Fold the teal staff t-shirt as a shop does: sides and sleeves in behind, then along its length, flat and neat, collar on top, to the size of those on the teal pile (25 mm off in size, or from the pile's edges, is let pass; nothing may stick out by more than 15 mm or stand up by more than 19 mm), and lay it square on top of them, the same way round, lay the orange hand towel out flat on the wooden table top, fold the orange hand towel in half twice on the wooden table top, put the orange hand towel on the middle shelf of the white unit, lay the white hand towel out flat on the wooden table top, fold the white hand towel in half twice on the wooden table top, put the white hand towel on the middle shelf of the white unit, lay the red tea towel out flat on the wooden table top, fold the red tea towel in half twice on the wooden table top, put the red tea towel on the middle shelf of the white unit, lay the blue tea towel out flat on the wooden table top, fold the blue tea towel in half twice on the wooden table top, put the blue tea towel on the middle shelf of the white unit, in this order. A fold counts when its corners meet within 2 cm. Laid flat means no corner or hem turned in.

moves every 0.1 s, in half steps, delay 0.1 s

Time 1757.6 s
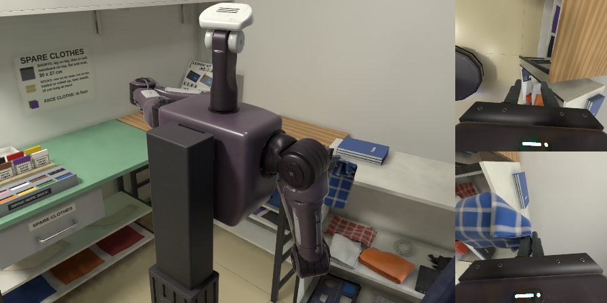C525 R610655561573521565515402514005e565676450 L519675594526591533556458571041e430602584

hold
hold
hold
hold
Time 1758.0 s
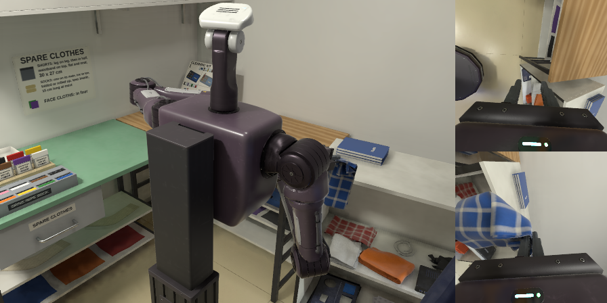C525 R610655561573521565515402514005e565676450 L519675594526591533556458571041e430602584

hold
hold
hold
hold
R500502497 L500502497
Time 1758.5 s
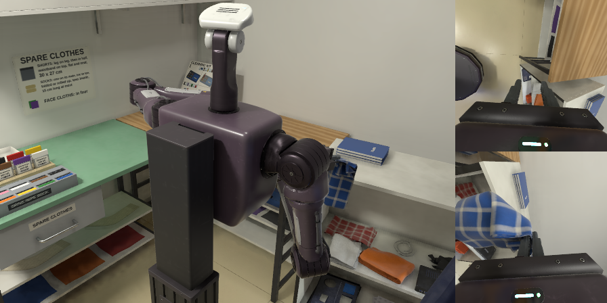C525 R610655561573521565515402514005e565676450 L519675594526591533556458571041e430602584

R500506497e500508503 L500508497e501510501
R500514497e501518504 L500514497e501516501
R500520497e501524504 L500518497e501522501
R500526497e500528503 L500524497e501528501
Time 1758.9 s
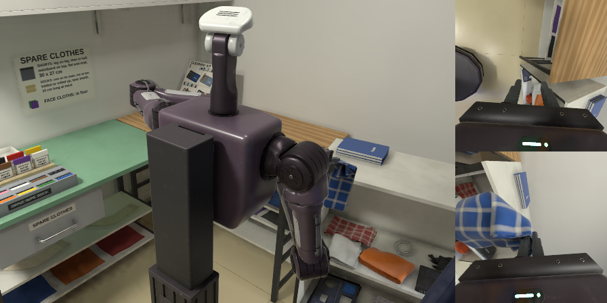C525 R610658561573521565515402514005e565679450 L519678594526591533556458571041e430605584

R500532497e500534503 L500532497e501536501
R500538497e501540501 L500538497e503540500
R500542497e501542501 L500542497e503542500
R500548497e501542499 L500548497e503546500
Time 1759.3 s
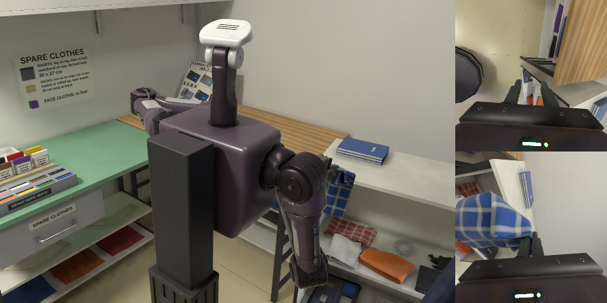C525 R610667561573521565515402514005e565688450 L519687594526591533556458571041e430614584

R500552497e502542496 L500550497e501546501
R500544497e501540499 L500542497e501544501
R500538497e500540503 L500536497e501540501
R500540497e501540501 L500540497e503540500
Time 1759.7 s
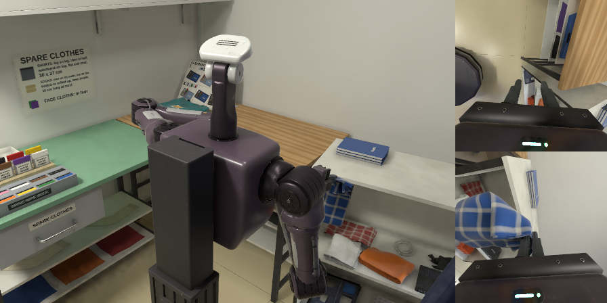C525 R610677561573521565515402514005e565697450 L519697594526591533556458571041e430623584

R500538497e500540503 L500538497e503540500
R500538497e500540503 L500538497e503540500
R500538497e501540501 L500538497e501542501
R500538497e501540501 L500538497e503540500
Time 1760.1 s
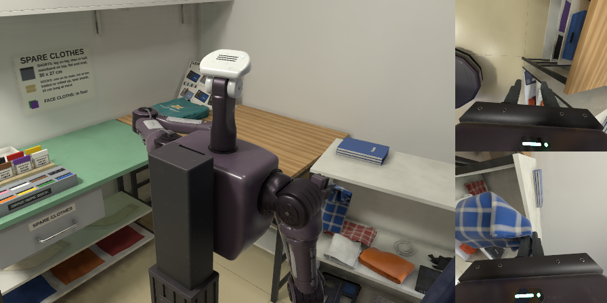C525 R610686561573521565515402514005e565706449 L519706594526591533556458571041e430633584

R500540497e501540501 L500538497e503540500
R500538497e500540503 L500538497e503542500
R500536497e500540503 L500536497e501540501
R500536497e501540504 L501536499e501538501
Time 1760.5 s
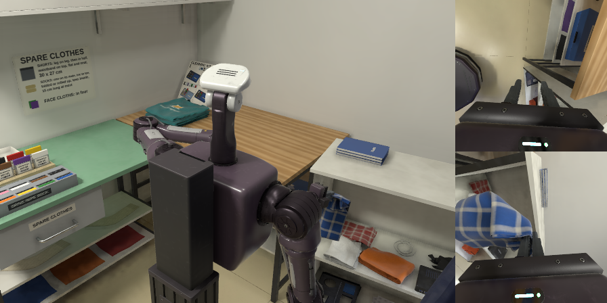C525 R610696561573521565515402514005e565714449 L519716594526591533556458571041e430641584

R500540497e501540501 L500540497e501542501
R500540497e501540501 L500540497e501542501
R500540497e501540501 L499538499e501540501
R500538497e500540503 L499536499e501540501
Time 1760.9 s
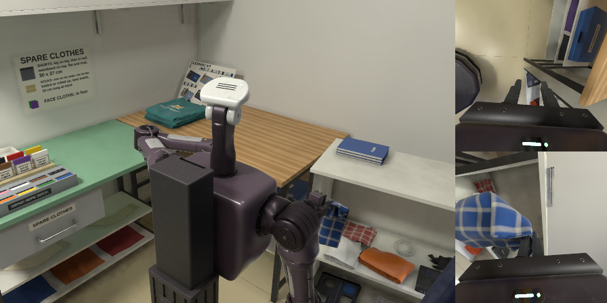C525 R610704561573521565515402514005e565723449 L519724594526591533556458571041e430650584

R500536497e500540503 L500536497e501540501
R499536499e500540503 L500538497e503540500
R499540499e501540501 L501540499e503542500
R500540497e501540501 L501540499e503542500
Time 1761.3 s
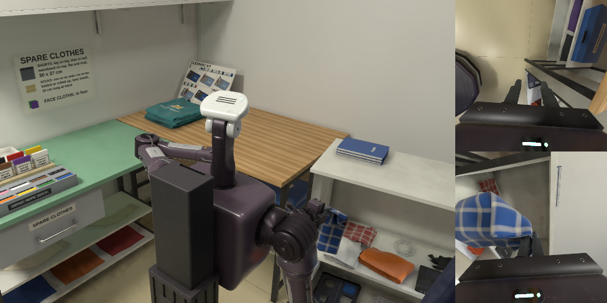C525 R610713561573521565515402514005e565732450 L519733594526591533556458571041e430659584

R500538497e501540501 L500538497e503540500
R500536497e500540503 L500536497e501538501
R500538497e500540503 L500538497e501540501
R500542497e500540500 L500540497e501542501
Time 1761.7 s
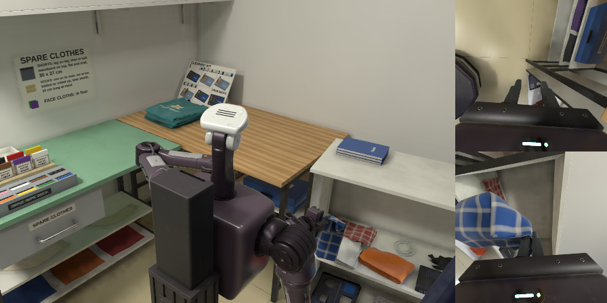C525 R610721561573521565515402514005e565741450 L519742594526591533556458571041e430668584

R501540499e501540501 L499538499e501540501
R501538499e500540503 L500538500e501540501
R500538497e500540503 L500538497e501542501
R499538499e501540501 L500538497e501542501
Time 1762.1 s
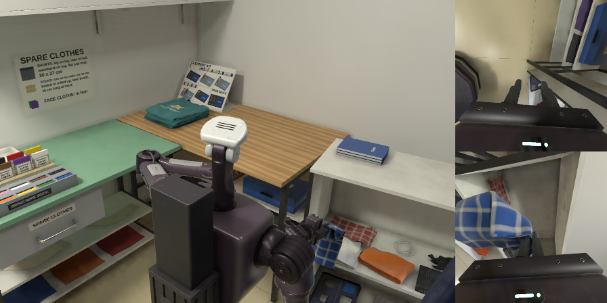C525 R610731561573521565515402514005e565750450 L519751594526591533556458571041e430677584

R500536497e501540501 L500536497e501540501
R500538497e501540501 L500538500e501540501
R500540497e501540501 L500538497e501540501
R499540499e500540503 L500538497e501540501
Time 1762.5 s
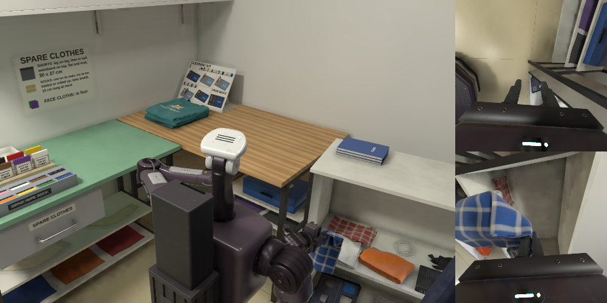C525 R610741561573521565515402514005e565759450 L519761594526591533556458571041e430686584

R500538497e500540503 L500538497e501540501
R500538497e500540503 L501538499e501542501
R501538499e500540503 L501538499e501542501
R500536500e500540503 L499536499e501540501
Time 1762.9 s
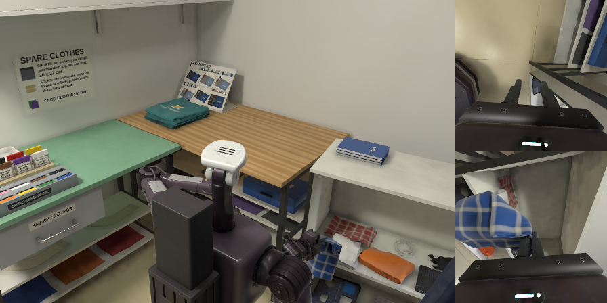C525 R610749561573521565515402514005e565768450 L519770594526591533556458571041e430695584

R499530499e500540506 L499530499e501536501
R500524497e501536507 L501522499e501532501
R500516497e501524504 L501516499e501522501
R500510497e500512503 L500510497e501512501
